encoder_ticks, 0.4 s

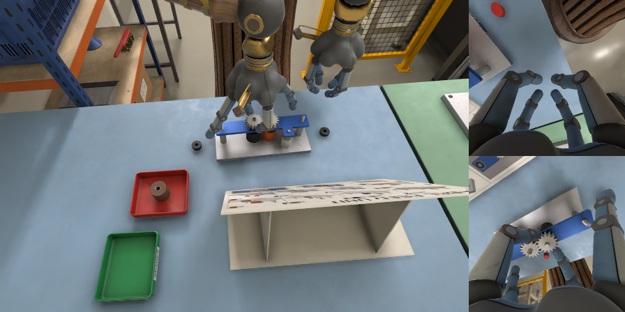R joints 57 48 -112 101 44 -81 -134, 541 -174 101, 0 0 -100, -98 -18 0, 41, tips 0 -29 178, 126 0 173, -1 32 178, -116 0 177. L joints 5 -7 -27 105 -3 -98 29, 451 68 78, 0 0 -100, -99 -14 0, 32, tips 0 26 179, 26 0 179, 0 -26 178, -26 0 179. Torso joints 662. Base. Camera 961 -308 630, -52 9 -85, 22 97 -3
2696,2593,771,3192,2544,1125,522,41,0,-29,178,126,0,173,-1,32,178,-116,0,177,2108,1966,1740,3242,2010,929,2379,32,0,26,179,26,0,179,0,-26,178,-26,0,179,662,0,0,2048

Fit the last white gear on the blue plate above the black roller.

2695,2591,769,3186,2541,1130,521,27,0,-21,174,130,0,170,-1,17,172,-117,0,177,2108,1966,1740,3242,2010,929,2378,32,0,25,179,26,0,179,0,-26,179,-26,0,179,662,0,0,2048
